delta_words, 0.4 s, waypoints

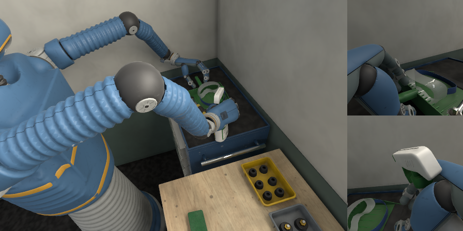R 129 735 780, -7 64 76, 97 -14 21, 43, tips 26 38 198, 37 108 200, 7 106 199, -22 108 194. L 51 792 1107, 29 80 -53, -94 35 1, 56, tips 26 -36 198, 37 -121 199, 7 -115 200, -22 -111 194. Camera 849, -11 69 71, 99 15 0

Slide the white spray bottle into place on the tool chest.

R left 5 down 4 near 13 tipaway 0 close 5t500504500i500499500m500500500r500500500 L right 0 tipaway 0 close 2t500501500i500506500m500500500r500496500
